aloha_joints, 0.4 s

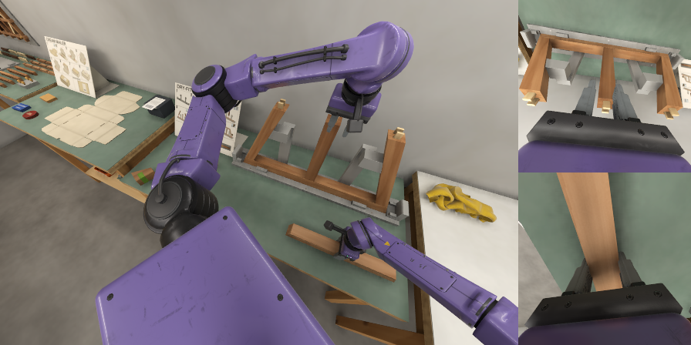R joints 83 15 62 91 62 71 -58, 432 -13 27, 0 0 -100, 88 47 0, 47. L joints 107 50 99 106 -40 -135 129, 507 224 425, 25 14 -96, -43 90 2, 33. Torso joints 757. Base. Head 52 54. Camera 96 58 743, 36 46 -81, 79 -62 0
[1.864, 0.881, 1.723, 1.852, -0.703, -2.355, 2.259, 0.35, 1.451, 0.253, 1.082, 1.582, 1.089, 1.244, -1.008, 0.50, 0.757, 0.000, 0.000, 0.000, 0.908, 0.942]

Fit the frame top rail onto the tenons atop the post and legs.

[1.866, 0.880, 1.723, 1.852, -0.702, -2.355, 2.262, 0.35, 1.592, 0.428, 1.206, 1.757, 1.154, 1.360, -0.914, 0.39, 0.757, 0.000, 0.000, 0.000, 0.907, 0.942]
